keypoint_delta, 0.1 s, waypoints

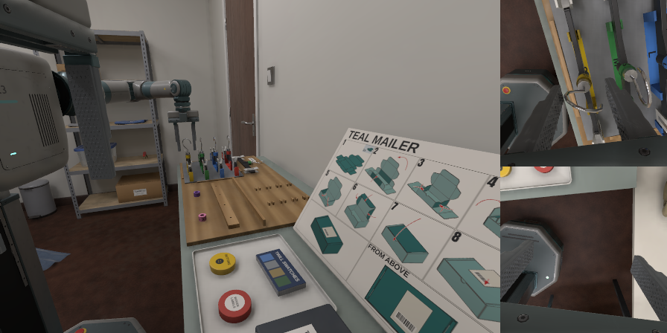R -166 75 188, 0 100 0, 6 0 -100, 128. L -294 224 1062, 0 100 0, 98 0 21, 56. Base. Camera 352, -1 29 96, 100 3 0

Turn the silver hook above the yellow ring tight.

R500500499500500501500500501 L499500501491499527514500472 B500500500
